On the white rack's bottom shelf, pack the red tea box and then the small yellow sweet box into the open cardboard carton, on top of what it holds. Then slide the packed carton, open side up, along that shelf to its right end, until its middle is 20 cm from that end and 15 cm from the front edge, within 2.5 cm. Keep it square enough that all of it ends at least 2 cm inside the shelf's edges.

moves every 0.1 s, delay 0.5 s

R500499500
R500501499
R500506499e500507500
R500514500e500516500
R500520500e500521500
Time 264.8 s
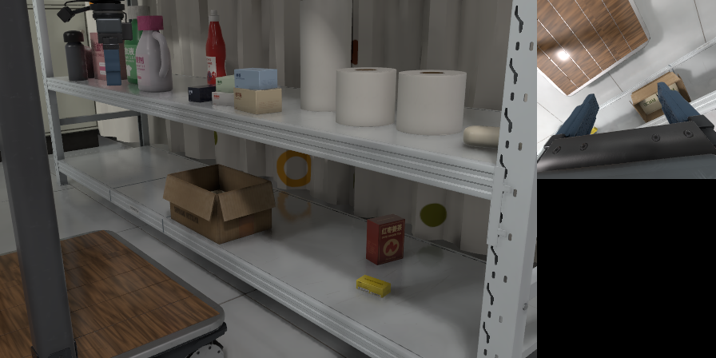C516 R415529543498600500471499596094e354470478

R500524499e500521499
R499522499e500520499
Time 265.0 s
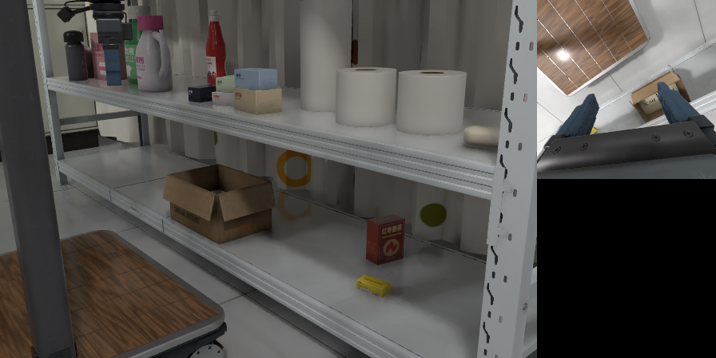C516 R415529543498600500471499596094e354470478

R499520500e500520500
R500519500e500520500
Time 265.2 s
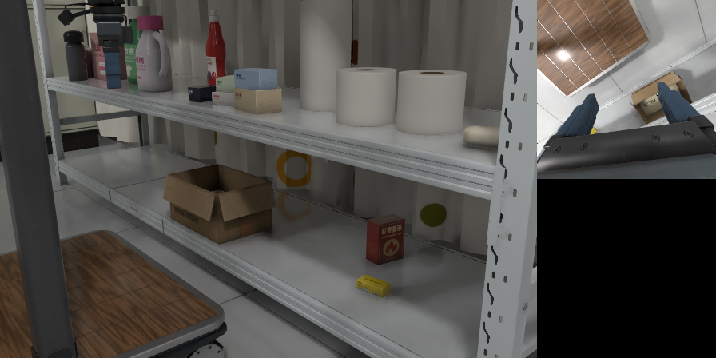C516 R415530543498600500471500596094e354471478

R500518500e500520500
R500518500e500520500
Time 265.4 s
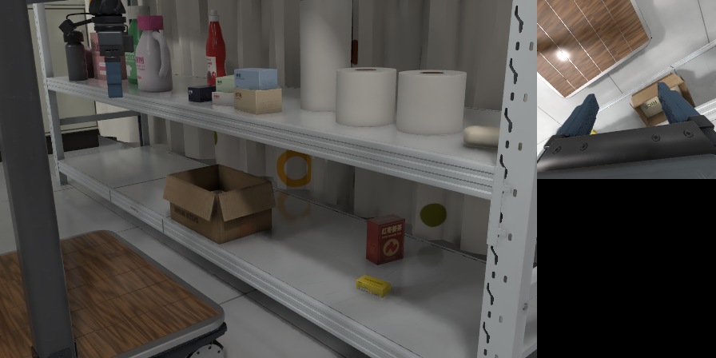C516 R416537543498600500471500596094e354476478

R500518500e500520500
R500518500e500520500
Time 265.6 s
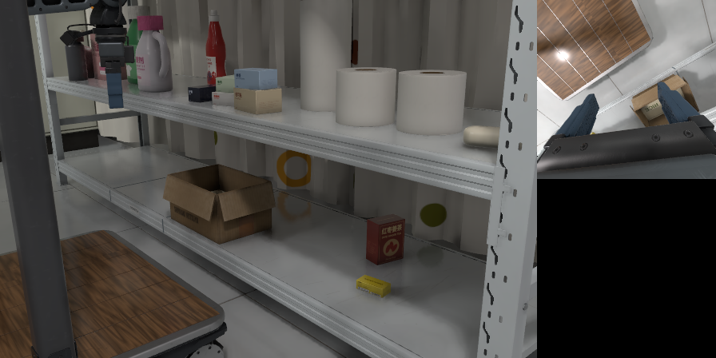C516 R415542543498600500471500596094e354480478

R500518499e500520500
R500514499e499520500
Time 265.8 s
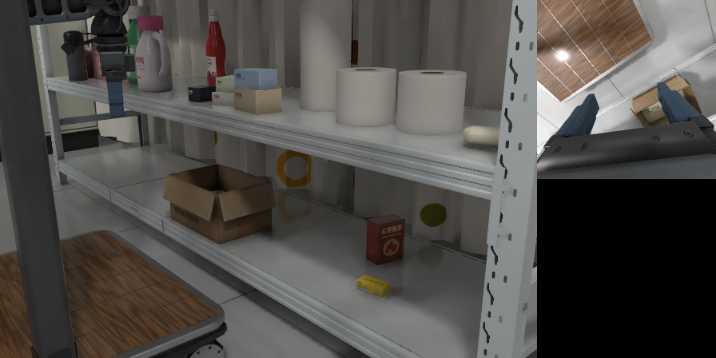C516 R415546543498600500471500596094e354485478

R500507500e499515501
hold
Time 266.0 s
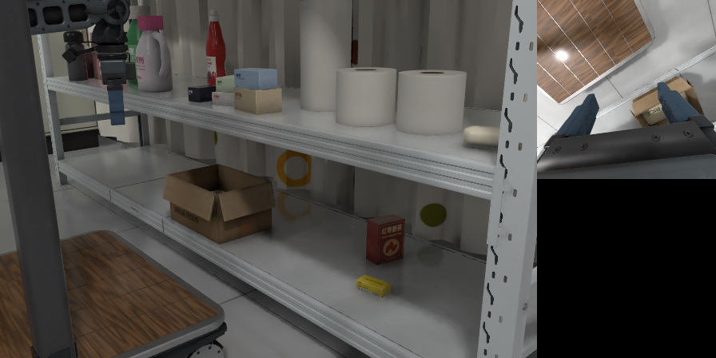C516 R415550543498600500471500596094e354489478

hold
R500500499
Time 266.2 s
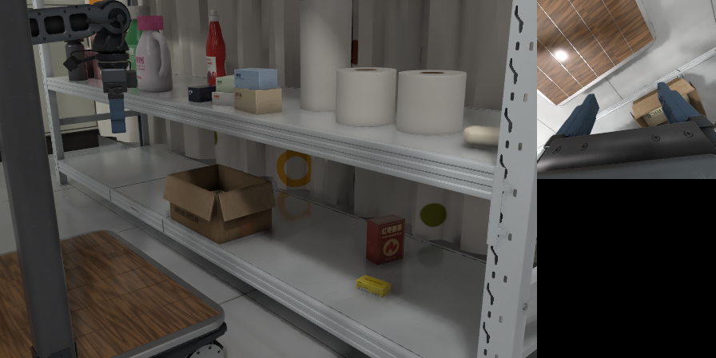C516 R415555543498600500471500596094e354493478

hold
hold
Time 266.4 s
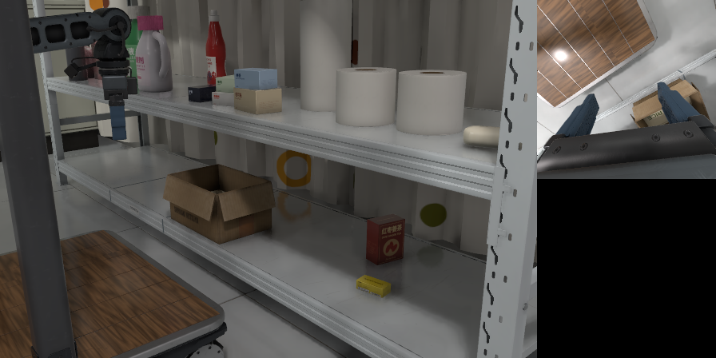C516 R415558543498600500471499596094e354498478

R504511503499494498491
R510523506498488496500
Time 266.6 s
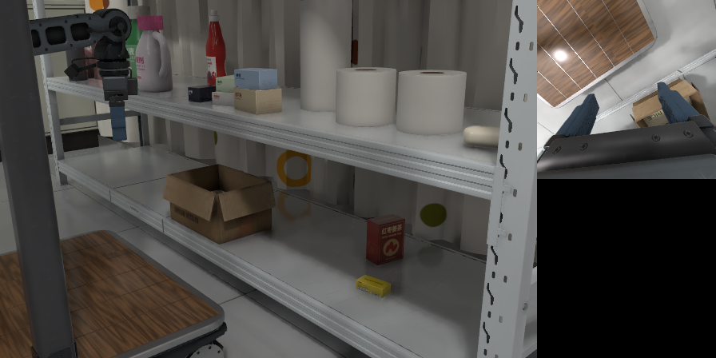C516 R415558543498600500471499596094e354500478

R516529507498483494500
R520529506499479492500
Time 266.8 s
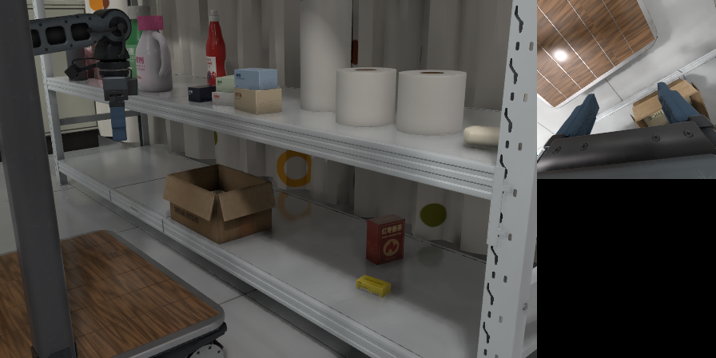C516 R416558543498600500471499596094e354499478

R524526505500474490500
R528522503501471489500
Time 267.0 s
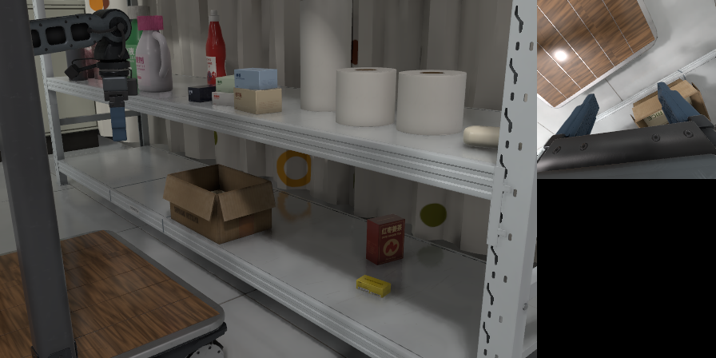C516 R416558543498600500471499596094e354499478

R530518500501470489500
R530515499500470489500
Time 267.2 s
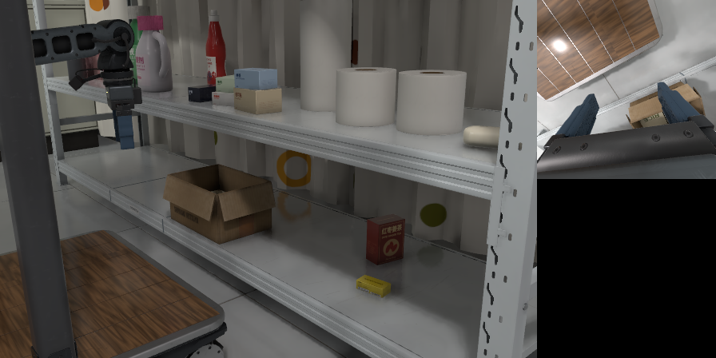C516 R419565544502600498460503592094e358503478

R531514499499470488500
R532513498498470487500
